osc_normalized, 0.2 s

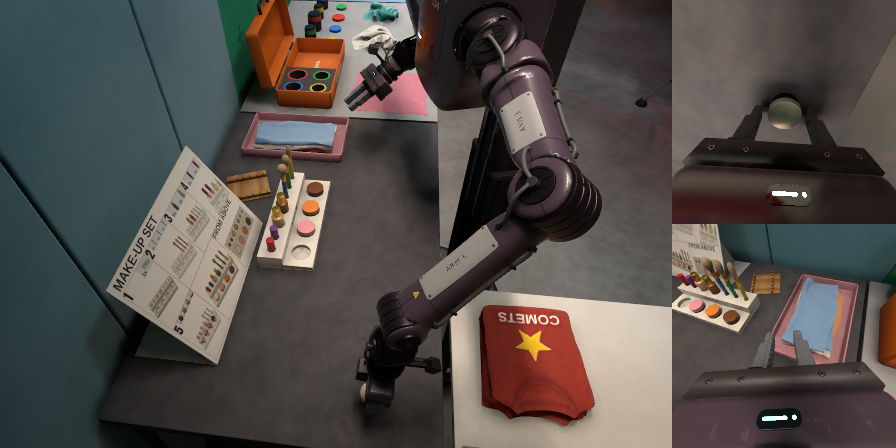R 258 -267 170, 81 14 -57, 17 -99 -1, 26. L 344 544 29, 14 -4 -99, 27 96 0, 62. Base. Camera 442 918 963, -7 -67 -74, -99 14 -3

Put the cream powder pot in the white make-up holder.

[0.000, 0.000, 0.000, 0.000, 0.000, 0.000, 0.52, 0.000, 0.000, -0.012, 0.000, 0.000, 0.000, -0.13, 0.000, 0.000, 0.000]
